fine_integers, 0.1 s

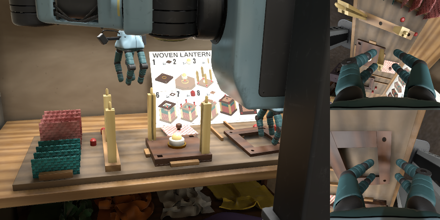R 350 -113 69, 2 0 -100, -98 -19 -2, 46, tips 19 -31 131, 19 31 131, -19 31 131, -19 -31 131. L 436 293 233, 0 0 -100, 92 39 0, 34, tips 18 25 131, 19 -25 131, -19 -25 131, -19 25 131. Base. Camera -502 333 414, 95 -14 -28, -15 -99 0
34968,-11349,6895,-24072,19927,-247,4553,1858,-3060,13088,1857,3113,13103,-1857,3114,13103,-1857,-3112,13102,43615,29324,23258,-17393,-26151,35,3380,1848,2541,13089,1857,-2460,13057,-1857,-2470,13089,-1857,2466,13100,0,0,0

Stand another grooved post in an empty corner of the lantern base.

34979,-11341,6889,-24076,19931,-249,4553,1858,-3124,13094,1857,3145,13109,-1857,3147,13109,-1857,-3146,13109,45726,33735,21910,-20914,-23421,-80,3383,1848,2547,13087,1857,-2516,13055,-1857,-2459,13091,-1857,2425,13106,2,1,0
